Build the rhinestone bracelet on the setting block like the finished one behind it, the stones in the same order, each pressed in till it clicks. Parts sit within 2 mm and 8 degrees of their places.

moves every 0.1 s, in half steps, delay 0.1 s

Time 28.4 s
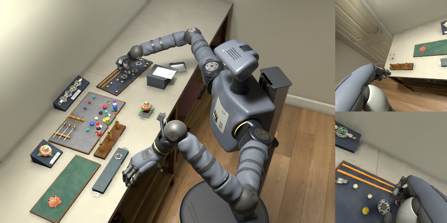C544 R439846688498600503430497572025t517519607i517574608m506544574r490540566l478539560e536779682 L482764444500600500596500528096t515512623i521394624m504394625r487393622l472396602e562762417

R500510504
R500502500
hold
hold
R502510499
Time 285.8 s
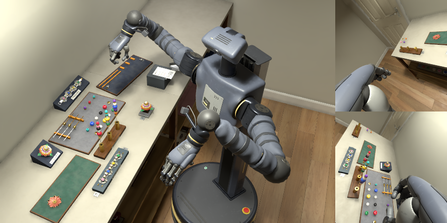C544 R446776618497600498425497433009t517530606i517565608m506543574r490540566l479540559e488780692 L511764448500600500582500557096t515512623i521394624m504394625r487393622l472396602e595762448

R536548578500490500500
R533558582500484500500e598560532
R528568575500478500500
R518576565500472500500
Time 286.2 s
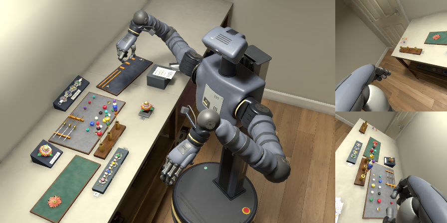C544 R454786634497600498431496428009t517530606i517565608m506543574r490540566l479540559e507791700 L511764448500600500582500557096t515512623i521394624m504394625r487393622l472396602e595762448

R508578547500466500500
R498576532502464499500e538530499
R487570520502464499500e514520497
R480560514500464500500e498510496
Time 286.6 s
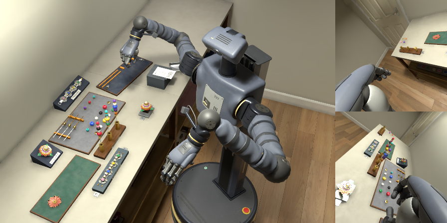C544 R456803645498600497450496414009t517530606i517565608m506543574r490540566l479540559e522800702 L511764448500600500582500557096t515512623i521394624m504394625r487393622l472396602e595762448

R476552514500464500500e486500498
R473544513501464502500e477496498
R471538514501464502500
R470534512500464500500
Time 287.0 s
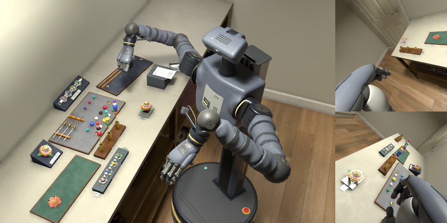C544 R451815648499600496475496403009t517530606i517565608m506543574r490540566l479540559e520801701 L511764448500600500582500557096t515512623i521394624m504394625r487393622l472396602e595762448

R472530511500464500500
R473528513500464500500
R473526513501464502500
R472524511501466502500
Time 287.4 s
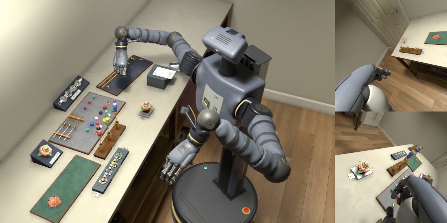C544 R445822651500600496503496400009t517530606i517565608m506543574r490540566l479540559e511797700 L511764448500600500582500557096t515512623i521394624m504394625r487393622l472396602e595762448

R473522513500466500500
R473522513502464499500
R474522510503464501500
R474520510501464502500
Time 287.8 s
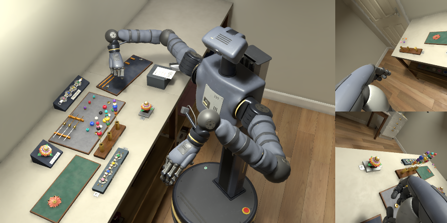C544 R439827654501600496529496404009t517530606i517565608m506543574r490540566l479540559e501792698 L511764448500600500582500557096t515512623i521394624m504394625r487393622l472396602e595762448

R477520511500464500500
R477520511500464500500
R475520512500464500500
R475518512500464500500
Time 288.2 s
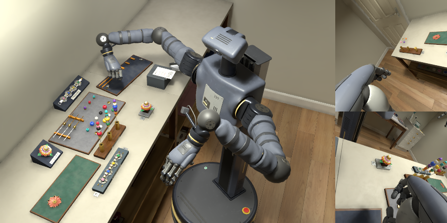C544 R433832656502600497554496416009t517530606i517565608m506543574r490540566l479540559e491786693 L511764448500600500582500557096t515512623i521394624m504394625r487393622l472396602e595762448

R476518510500464500500
R476520510501464502500
R477520511501464502500
R477522511500464500500
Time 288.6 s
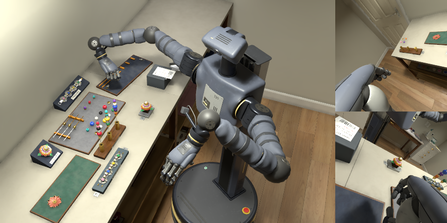C544 R428836659503600497575496434009t517530606i517565608m506543574r490540566l479540559e481781687 L511764448500600500582500557096t515512623i521394624m504394625r487393622l472396602e595762448

R476522510502464499500
R474524510503464501500e458484456
R473526513501466502500
R475528512500470500500
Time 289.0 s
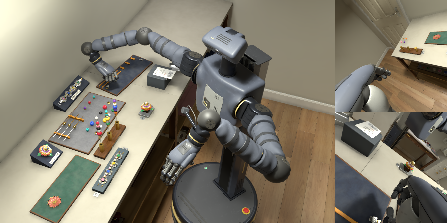C544 R422841661504600499590496457009t517530606i517565608m506543574r490540566l479540559e471778678 L511764448500600500582500557096t515512623i521394624m504394625r487393622l472396602e595762448

R480532510500482500500
R484530508
R491518504
hold
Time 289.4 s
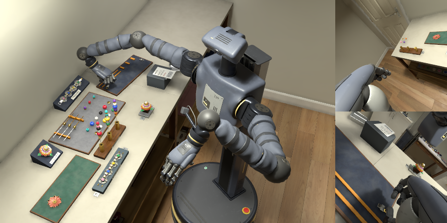C544 R418848663504600499595496470009t517530606i517565608m506543574r490540566l479540559e465779670 L511764448500600500582500557096t515512623i521394624m504394625r487393622l472396602e595762448

hold
hold
hold
hold
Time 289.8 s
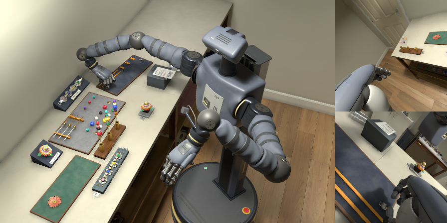C544 R417848663504600499595496470009t517530606i517565608m506543574r490540566l479540559e464779669 L511764448500600500582500557096t515512623i521394624m504394625r487393622l472396602e595762448

R501512502
R502522504
R501526502
R498524501
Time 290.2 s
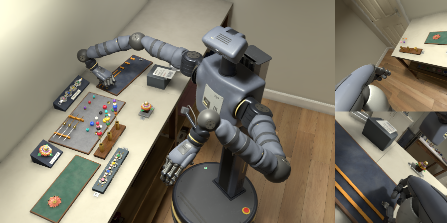C544 R418851664504600499595496470009t517530606i517565608m506543574r490540566l479540559e464780669 L511764448500600500582500557096t515512623i521394624m504394625r487393622l472396602e595762448

R500520500
R500514500
hold
hold
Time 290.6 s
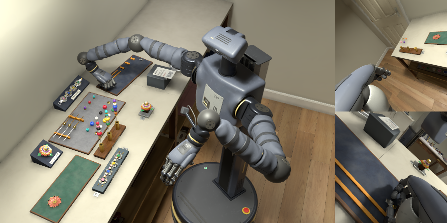C544 R417855664504600499595496470009t517530606i517565608m506543574r490540566l479540559e463782668 L511764448500600500582500557096t515512623i521394624m504394625r487393622l472396602e595762448

hold
Rt500504501i500496500
Ri501495500
Rt500504500i501495500
Ri500495500
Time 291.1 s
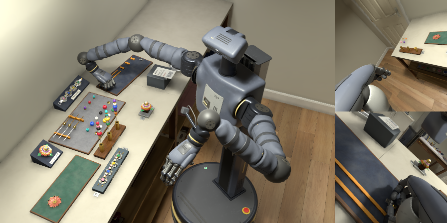C544 R417855664503600499595496470004t517533607i518561608m506543574r490540566l479540559e463782668 L511764448500600500582500557096t515512623i521394624m504394625r487393622l472396602e595762448

Rt500499500i500499500
Rt500499499i500498498m500500499r500500499
Rt501501498i501496497m500500497r500500497l500500497
Ri501497498
Rt501503499i501496499m500500497r500500497
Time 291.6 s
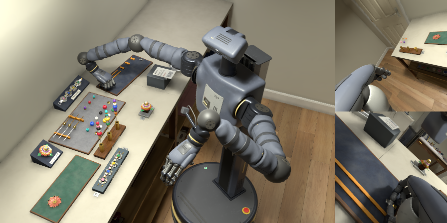C544 R417855664504600499595496470003t517533606i518559607m506544573r490540565l479540558e463782668 L511764448500600500582500557096t515512623i521394624m504394625r487393622l472396602e595762448

Rt500503499m500500497r500500497l500500498
Rm500500497r500500497l500501498
Rm500500497r500500497l500501498
R500496500m500500497l500501498
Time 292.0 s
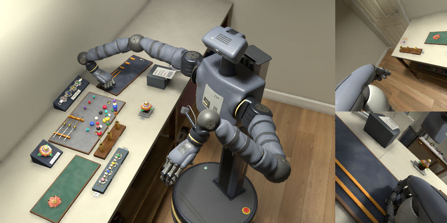C544 R417855664504600499595496470002t518533606i519558608m506544569r490540561l479540555e463782668 L511764448500600500582500557096t515512623i521394624m504394625r487393622l472396602e595762448

R502490499
R504478494m500501498r500501499l500500498
R505466488500502500500
R515454475500514500500
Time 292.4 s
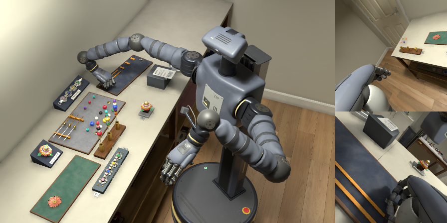C544 R418853663504600499595496470002t518534606i519558608m506544566r490540559l478541553e464781669 L511764448500600500582500557096t515512623i521394624m504394625r487393622l472396602e595762448

R523448464500526500500r499501499
R526450458500532500500
R527456456500534500500
R526462454500536500500
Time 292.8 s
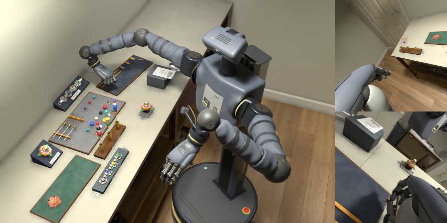C544 R422842656503600499589497454003t518534606i519558608m506545565r490541558l478541552e471778677 L511764448500600500582500557096t515512623i521394624m504394625r487393622l472396602e595762448

R525464455499536498500
R525466456499536498500
R525468456500536500500
R525470456498536501500
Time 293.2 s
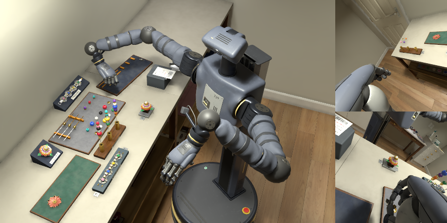C544 R427834646503600498574497432003t518534606i519558608m506545565r490542558l478541552e478780685 L511764448500600500582500557096t515512623i521394624m504394625r487393622l472396602e595762448

R526472458497536499500
R525472459499536498500
R525472459499536498500e531520518
R525474459500536500500e531524518
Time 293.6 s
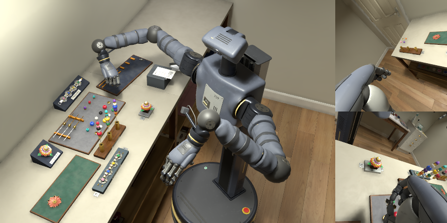C544 R433828637502600497553497415003t518534606i519558608m506545565r490542558l478541552e486783690 L511764448500600500582500557096t515512623i521394624m504394625r487393622l472396602e595762448

R525474459500536500500
R525474459498536501500
R523476460497536499500
R523476460499536498500
